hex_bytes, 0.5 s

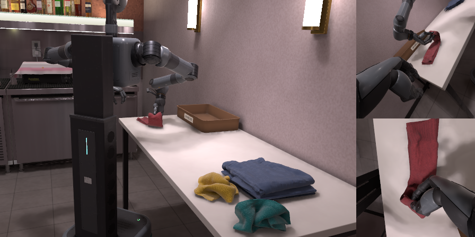R -126 486 1954, -9 22 -97, 2 98 22, 0, tips 17 39 122, 24 55 124, 6 55 124, -13 50 121. L -393 463 2186, 20 98 -2, -97 20 13, 28, tips 17 -25 124, 26 -69 125, 6 -69 124, -15 -69 121. Base. Camera 1367, 1 25 97, 100 -4 0

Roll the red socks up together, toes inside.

7FB88E7B281A7B07E4FFF800800800800800800800800800800800800800800800800800800B5B800800800800800800800800800800800800800800800
